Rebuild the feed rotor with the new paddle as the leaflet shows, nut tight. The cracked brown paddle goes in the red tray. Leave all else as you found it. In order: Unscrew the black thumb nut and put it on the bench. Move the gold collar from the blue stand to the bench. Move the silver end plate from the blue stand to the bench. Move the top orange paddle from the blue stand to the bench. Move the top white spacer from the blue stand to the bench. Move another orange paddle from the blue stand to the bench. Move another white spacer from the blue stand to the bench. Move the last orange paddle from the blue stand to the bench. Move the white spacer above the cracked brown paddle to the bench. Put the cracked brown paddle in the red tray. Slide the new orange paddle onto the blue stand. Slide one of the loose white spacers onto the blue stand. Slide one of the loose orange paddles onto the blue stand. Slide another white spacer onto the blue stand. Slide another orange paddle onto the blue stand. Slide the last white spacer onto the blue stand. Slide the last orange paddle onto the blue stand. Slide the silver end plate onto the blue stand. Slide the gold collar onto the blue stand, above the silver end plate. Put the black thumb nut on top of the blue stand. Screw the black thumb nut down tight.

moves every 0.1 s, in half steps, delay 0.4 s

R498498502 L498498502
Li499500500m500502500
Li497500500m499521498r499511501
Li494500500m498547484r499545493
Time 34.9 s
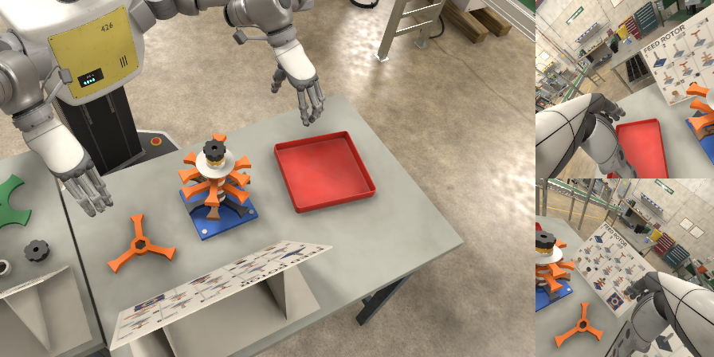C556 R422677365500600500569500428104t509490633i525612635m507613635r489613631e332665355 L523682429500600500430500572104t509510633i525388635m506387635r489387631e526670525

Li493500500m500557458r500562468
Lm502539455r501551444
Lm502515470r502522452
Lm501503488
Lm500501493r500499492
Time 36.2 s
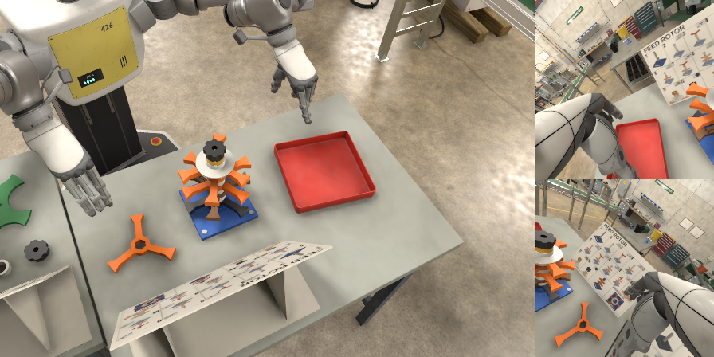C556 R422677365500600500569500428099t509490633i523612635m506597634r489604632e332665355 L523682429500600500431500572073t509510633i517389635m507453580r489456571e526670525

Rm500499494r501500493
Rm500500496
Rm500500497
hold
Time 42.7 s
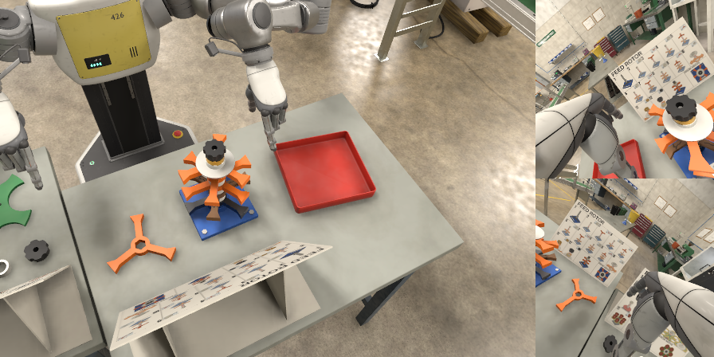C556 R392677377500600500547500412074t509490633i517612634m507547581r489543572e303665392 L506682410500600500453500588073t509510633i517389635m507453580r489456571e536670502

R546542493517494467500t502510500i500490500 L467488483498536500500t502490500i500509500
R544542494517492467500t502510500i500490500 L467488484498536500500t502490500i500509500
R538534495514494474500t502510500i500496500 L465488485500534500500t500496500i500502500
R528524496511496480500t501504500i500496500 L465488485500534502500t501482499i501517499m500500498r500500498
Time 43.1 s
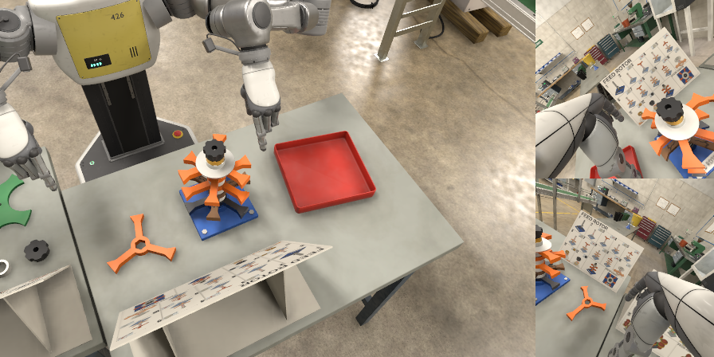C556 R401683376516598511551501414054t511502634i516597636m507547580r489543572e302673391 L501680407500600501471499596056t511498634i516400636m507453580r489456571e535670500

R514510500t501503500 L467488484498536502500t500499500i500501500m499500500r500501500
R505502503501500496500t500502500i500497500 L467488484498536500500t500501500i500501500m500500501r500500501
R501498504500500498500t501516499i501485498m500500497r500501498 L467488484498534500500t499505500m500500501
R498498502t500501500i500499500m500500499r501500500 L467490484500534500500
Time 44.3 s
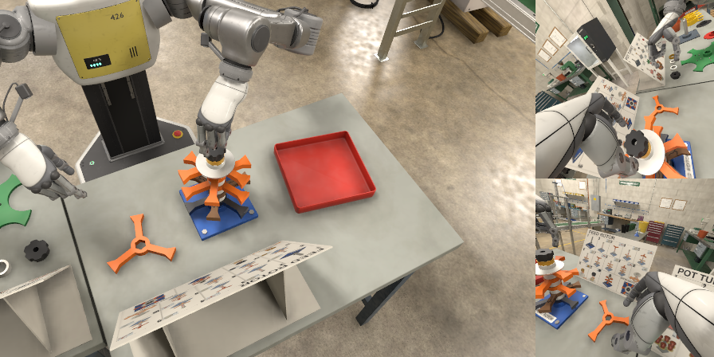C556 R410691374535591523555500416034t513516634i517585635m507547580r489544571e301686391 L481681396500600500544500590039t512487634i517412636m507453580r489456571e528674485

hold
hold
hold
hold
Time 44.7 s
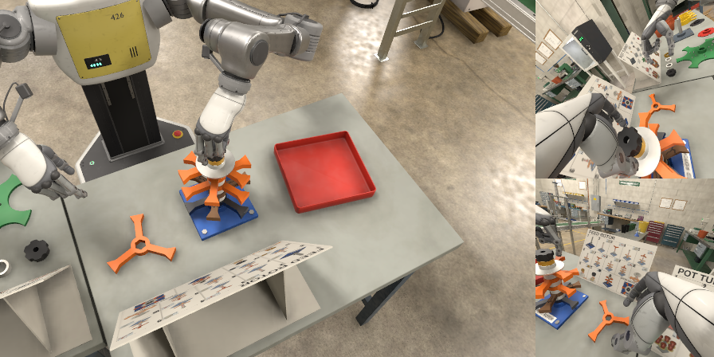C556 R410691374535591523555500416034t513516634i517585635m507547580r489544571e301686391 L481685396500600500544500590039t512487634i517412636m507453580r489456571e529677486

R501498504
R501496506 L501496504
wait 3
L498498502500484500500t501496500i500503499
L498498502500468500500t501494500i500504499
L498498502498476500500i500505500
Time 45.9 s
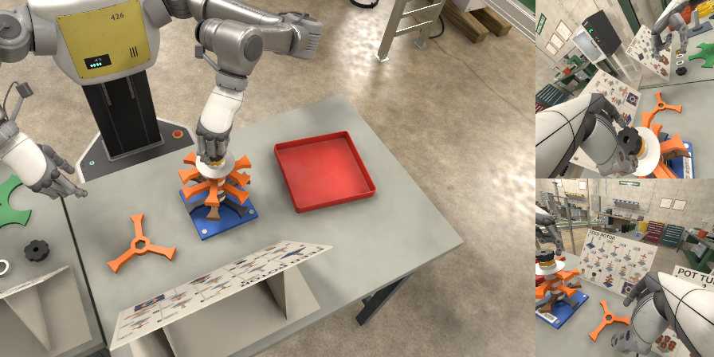C556 R410691375535591523555500416034t513516634i517585635m507547580r489544571e301686391 L481685396500600500530500595032t513482634i517416635m507453580r489456571e529676486

L501498504i500504500
Lt501492499i501507499m500500499r500500499
Lt501480497i502518496m500500497r500500497
Lt503469493i504529491m500500496
Lt502468492i504532489r500500497
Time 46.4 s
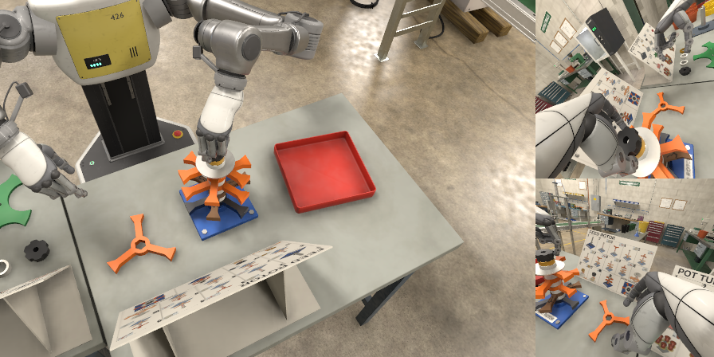C556 R410691375535591523555500416034t513516634i517585635m507547580r489544571e301686391 L481685396500600500529500596032t513485634i516421635m507453580r489456571e529676486

Lt503467491i504534488m500500497r500500497
L500498502500498500500t503467491m500500497r500500497
L500498502500484500500t503467491m500500497r500499497
L501498504500468500500t503467491m500500497r500499497
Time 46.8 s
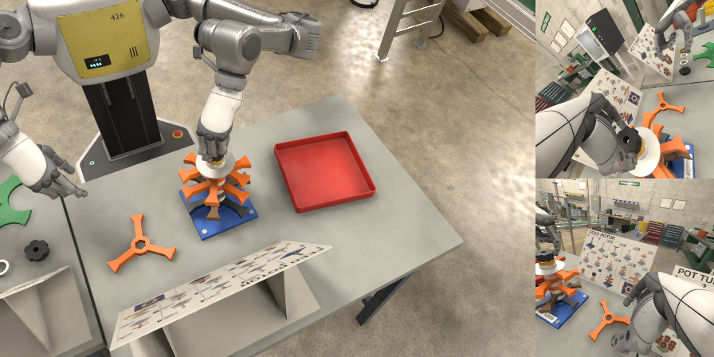C556 R410691375535591523555500416034t513516634i517585635m507547580r489544571e301686391 L481685396500600500530500596026t514480634i516422635m507453576r489456568e530676486

L501498504500452500500t503466490m500500497r500499497
L501498504500436500500t502467490m500500497r500499497
L500498502500430500500t502467491m500499497
L500498502500428500500t502467491r500499498
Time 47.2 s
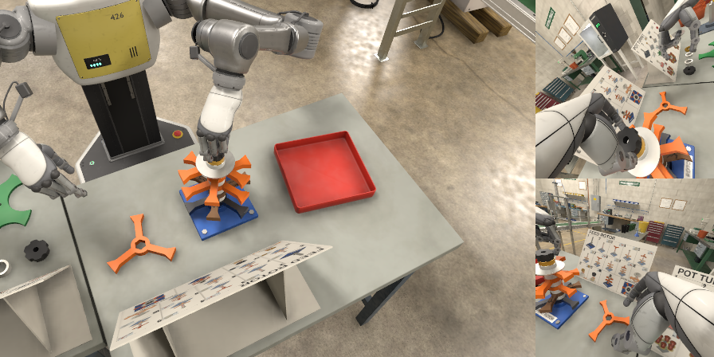C556 R410691375535591523555500416034t513516634i517585635m507547580r489544571e301686391 L481685396500600500514500599026t514480634i515423635m507453572r489455564e529676486

L501498504500428500500t502467490m500499498e478458475
L499498504500430498500t502467490e475430481
L499498504500430498500t502467491e469414484
L499498504500428500500t502467491e461412481
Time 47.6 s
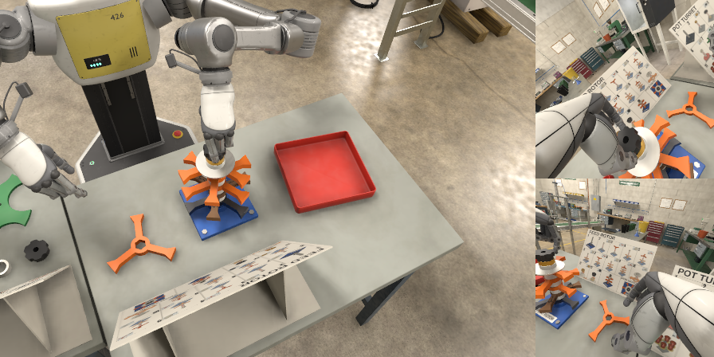C556 R410691375535591523555500416034t513516634i517585635m507547580r489544571e301686391 L481685396499600500469499595026t514480634i515423635m507452569r489454561e526672482

L499498504500428500500t501468491e450408479
L498498502502430498500t501468491e444412478
L499498504502428498500t501468491e436418475
L499498504500430500500t501468491e432424475
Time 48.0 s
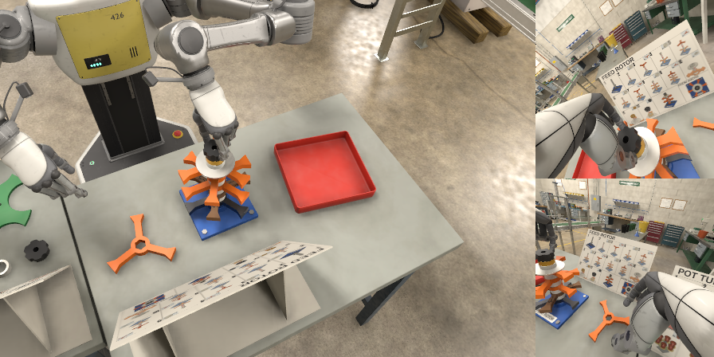C556 R410691375535591523555500416034t513516634i517585635m507547580r489544571e301686391 L481685396499600500421500561026t514479634i515422635m507452567r489454560e520655479

L499498504500442500500t501468491e436434479
L499498504500454500500t501468491e443448482
L498498502500474500500t500468490
Lt500468490
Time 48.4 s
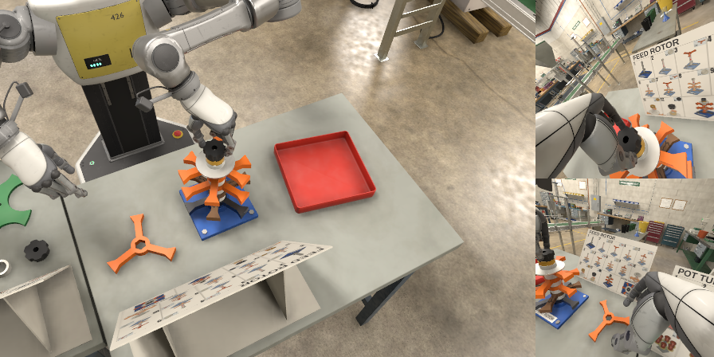C556 R410691375535591523555500416034t513516634i517585635m507547580r489544571e301686391 L481685396500600500401500514026t514479634i515422635m507452567r489454560e508637475

Lt500468491
L498498502500500500500t500467491
Lt500475494i505527492
Lt500491499i502509499
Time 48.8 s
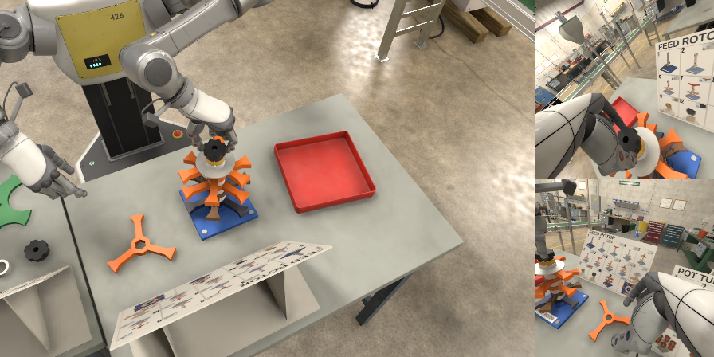C556 R410691375535591523555500416034t513516634i517585635m507547580r489544571e301686391 L482685396500600500400500498026t514480634i515422635m507452567r489454560e501630473

Lt500501500i499500500
Li499500500
Lt500501500i500500499
hold
Lt499503500i500499500
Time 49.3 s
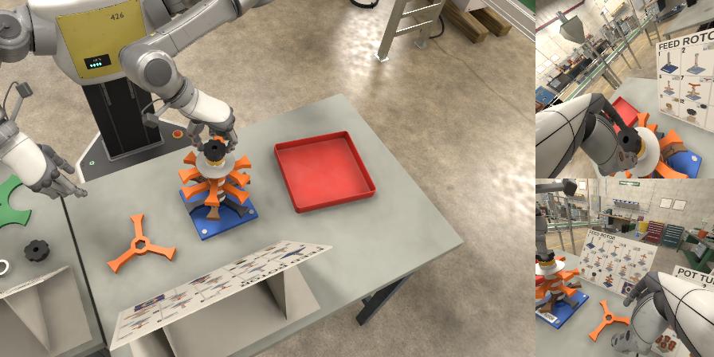C556 R410691375535591523555500416034t513516634i517585635m507547580r489544571e301686391 L481684396500600500400500498028t513481634i516421636m507452567r489454560e501630473

Lt499505500i500495500m500501504r500501503
Lt499507500i501490500m500501506r500502506
Lm500500507r500503507
Li501496500m500500507r500501506
Lm500500506r500500505
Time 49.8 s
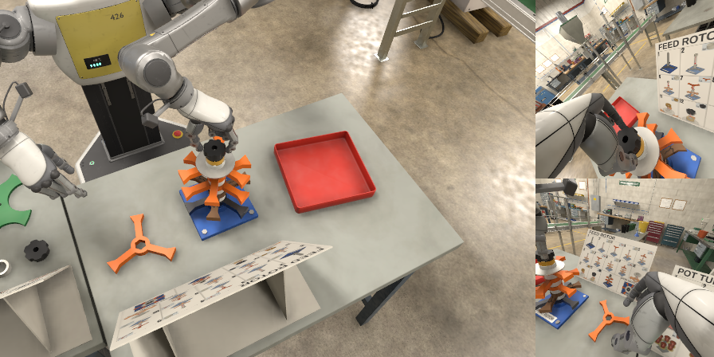C556 R410691375535591523555500416034t513516634i517585635m507547580r489544571e301686391 L481685396500600500400500498033t513484634i515417635m507452568r489454561e501630473

L497498508500502500500e496494501
L474498530500512500500m500500502e489464520
L451496550500524500500e481440537
L444496548500528500500e486454532
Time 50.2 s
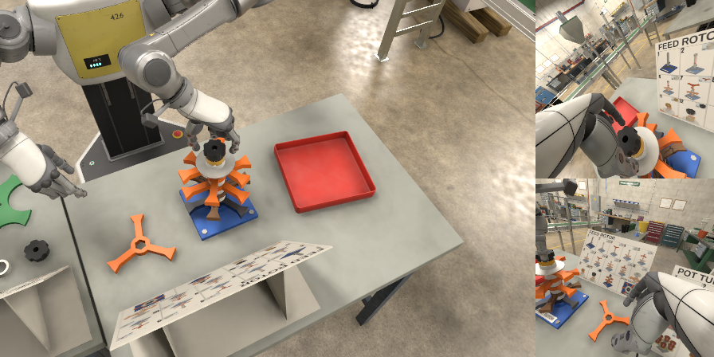C556 R410691375535591523555500416034t513516634i517585635m507547580r489544571e301686391 L481685396500600500400500498042t512489634i516409635m507453578r489456569e501630473

L448496532500530500500i500506501e494480517
L452496505500530502500i502510501
L461498481500530502500i503510501
L479500465500532500500
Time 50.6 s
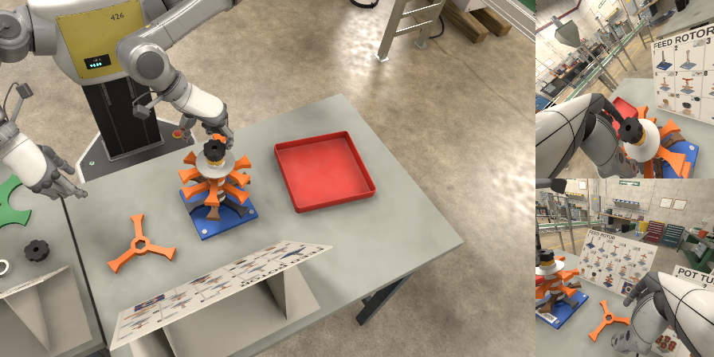C556 R410691375535591523555500417034t513516634i517585635m507547580r489544571e301685391 L475685402500600500400500510046t512489634i515402635m507453580r489456571e498620479

L500500460500532500500i503500500
L526500468500530502500i502497500
L544498482498530502500i501496500
L555498500498530502500i499493500e557532530
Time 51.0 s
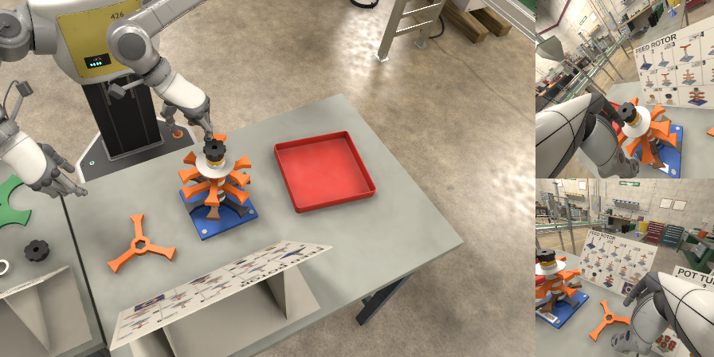C556 R410691375535591523555500416034t513516634i517585635m507547580r489544571e301686391 L465684403500600500405500531040t512489634i516414635m507453580r489456571e497620479

L559498520498530500500i499491500e563532545
L557500542500528500500i496490500
L541500559500526500500i495498500
L513498563500526500500i495505500
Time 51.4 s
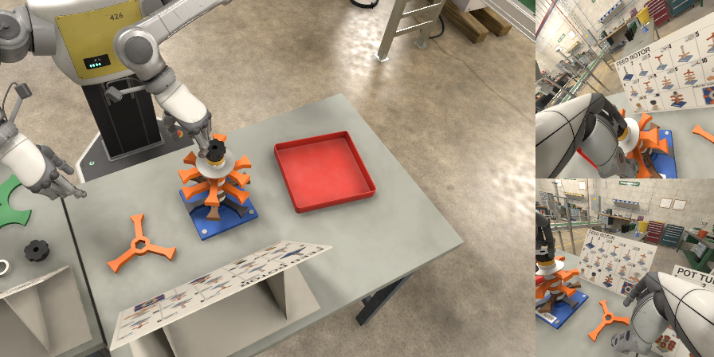C556 R410691375535591523555500416034t513516634i517585635m507547580r489544571e301685391 L470684396500600500415500552038t512489634i520417635m507453580r489456571e505625482

L490496556500528500500i497508500
L471496539500530500500i499509500
L463498522500530502500i502510501
L459498498500532502500i503508501
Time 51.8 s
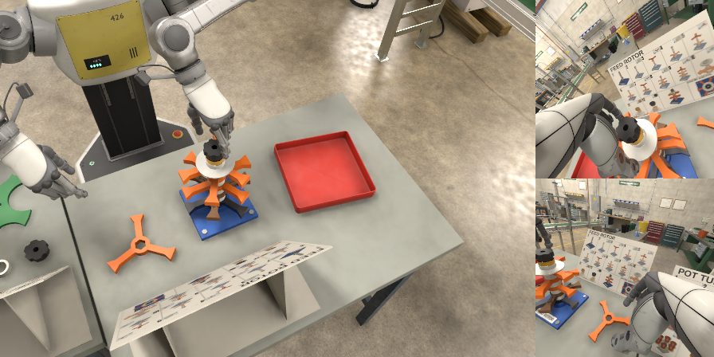C556 R411691375535591523555500417034t513516634i517585635m507547580r489544571e301686391 L480685404500600500428500569046t512489634i517401635m507453580r489456571e517628496

L466498475502532500500i502503501
L484500460500530500500i502498500e499510480
L506500455500530502500i501495500
L533498463500530502500i500492500
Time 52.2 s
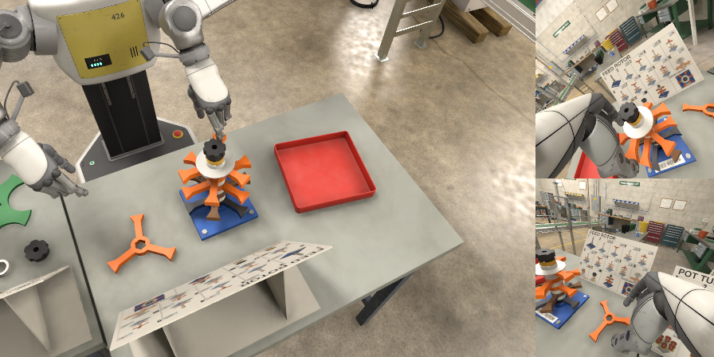C556 R410691375535591523555500417034t513516634i517585635m507547580r489544571e301686391 L474684412500600499444501583040t512489634i514412635m507453580r489456571e520629501

L553500472498528502500i499490500
L565500491498528500500i498490500
L572500512500526500500i496494500
L561500534500526500500
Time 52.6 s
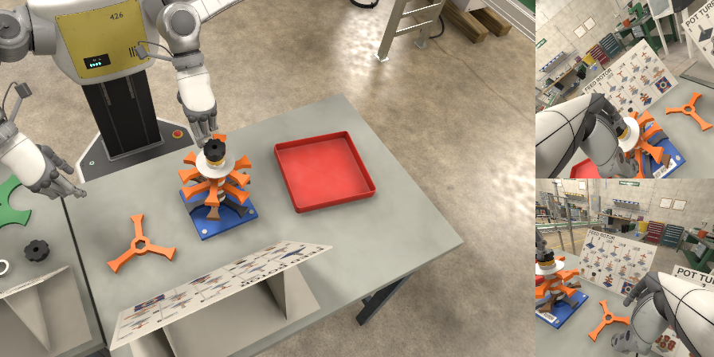C556 R410691375535591523555500416034t513516634i517585635m507547580r489544571e301686391 L472684402500600501468499595038t512489634i519417635m507453580r489456571e521632498

L541498547498528500500i498506500
L513496551498528500500i499508500
L493496548500530500500i501510500e510502541
L473496534500530500500i503510501
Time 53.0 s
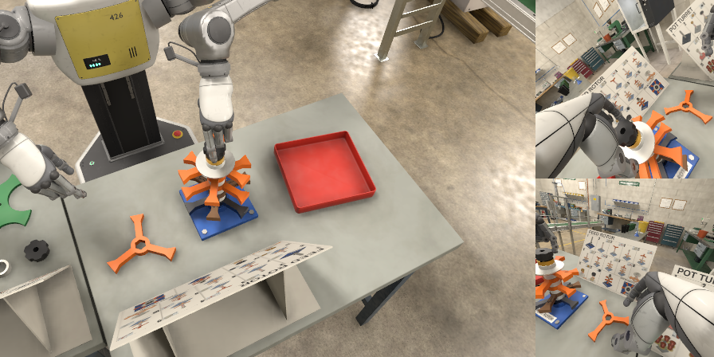C556 R410691375535591523555500416034t513516634i517585635m507547580r489544571e301686391 L485684403500600500489500599046t512489634i516401635m507453580r489456571e527638507

L458496514502532500500i503507501
L460498490502532500500
L469500468502530502500i502498500
L487502453500530502500i501494500
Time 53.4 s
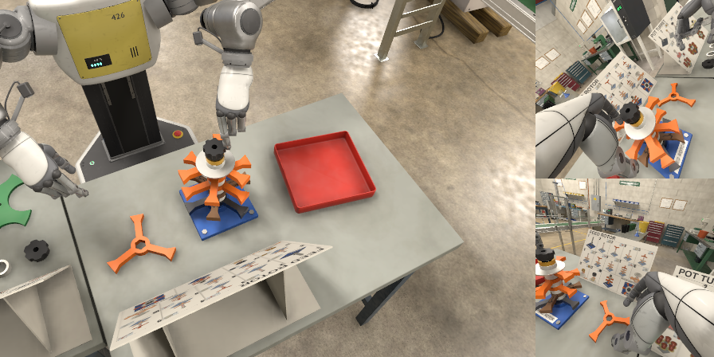C556 R411691375535591523555500417034t513516634i517585635m507547580r489544571e301686391 L487684412500600499508501600042t512489634i514410635m507453580r489456571e530639517

L506500447500530502500i500489500
L533500449500528500500i498487500
L555500458500526500500i496489500
L564502481500526500500i496498500
